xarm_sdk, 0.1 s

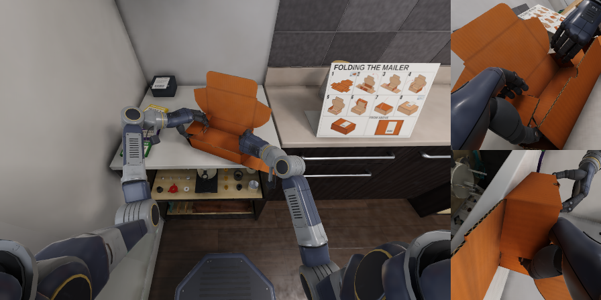R 572 -108 46, 89 -13 -44, 18 98 6, 0, tips 16 46 121, 24 58 126, 2 55 127, -11 41 118, -28 50 109. L 599 100 79, 22 -45 -86, -37 78 -50, 67, tips 14 -6 124, 21 -88 126, 4 -88 125, -13 -88 122, -27 -90 109. Base. Camera 108 -2 554, 63 -1 -78, -2 -100 0
right.set_servo_cartesian([571.6, -107.8, 46.1, 172.1, 63.4, 162.7])
right.set_gripper_position(0)
right.move_thumb(15.8, 45.8, 121.2)
right.move_index(23.8, 57.6, 126.3)
right.move_middle(1.8, 54.8, 126.9)
right.move_ring(-11.0, 40.5, 118.1)
right.move_little(-27.7, 50.1, 109.3)
left.set_servo_cartesian([598.8, 99.7, 78.7, -149.8, 0.2, -154.7])
left.set_gripper_position(596)
left.move_thumb(14.0, -5.9, 124.0)
left.move_index(20.9, -88.0, 125.6)
left.move_middle(4.4, -88.3, 125.4)
left.move_ring(-12.8, -88.1, 122.0)
left.move_little(-27.3, -90.2, 108.9)
base.move(0.0, 0.0, 0.0)

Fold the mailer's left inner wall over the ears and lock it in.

right.set_servo_cartesian([571.3, -103.3, 42.2, 173.5, 64.7, 165.1])
right.move_thumb(19.9, 73.4, 105.6)
right.move_index(19.2, 33.1, 114.6)
right.move_middle(4.2, 42.8, 119.9)
right.move_ring(-12.7, 47.7, 121.8)
right.move_little(-27.5, 50.8, 109.3)
left.set_servo_cartesian([595.9, 105.7, 79.9, -149.9, 0.1, -154.6])
left.set_gripper_position(595)
left.move_thumb(14.8, -8.6, 125.0)
left.move_index(20.9, -90.5, 125.6)
left.move_middle(2.6, -90.2, 125.4)
left.move_ring(-12.8, -91.2, 121.9)
left.move_little(-27.4, -92.1, 107.9)
